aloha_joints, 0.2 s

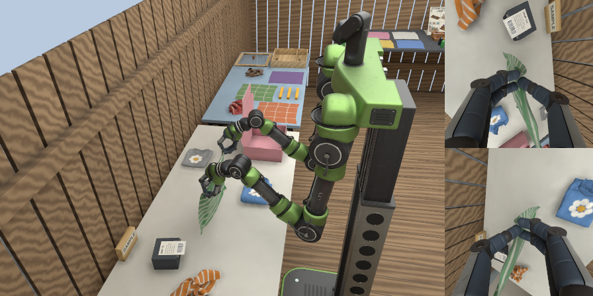R joints -2 -1 132 11 -69 161, 549 -186 326, 42 0 -91, -85 -34 -39, 0, tips 0 -4 141, 12 6 144, -12 6 145. L joints -12 0 131 2 -67 169, 551 127 326, 42 0 -91, 85 -35 40, 0, tips 0 6 142, 12 -6 144, -12 -7 144. Torso joints 736. Base. Camera 152 1161 1299, 24 -79 -56, -97 -24 -7
[-0.213, 0.004, 2.287, 0.041, -1.174, 2.946, 0.00, 0.000, 0.006, 0.142, 0.012, -0.006, 0.144, -0.012, -0.007, 0.144, -0.035, -0.015, 2.310, 0.201, -1.197, 2.811, 0.00, 0.000, -0.004, 0.141, 0.012, 0.006, 0.144, -0.012, 0.006, 0.145, 0.736, 0.000, 0.000, 0.000]

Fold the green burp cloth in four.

[-0.211, 0.004, 2.290, 0.044, -1.176, 2.945, 0.00, 0.000, -0.009, 0.133, 0.012, 0.006, 0.138, -0.012, 0.006, 0.138, -0.037, -0.016, 2.313, 0.199, -1.196, 2.812, 0.00, 0.000, 0.010, 0.133, 0.012, -0.008, 0.137, -0.012, -0.007, 0.138, 0.736, 0.000, 0.000, 0.000]
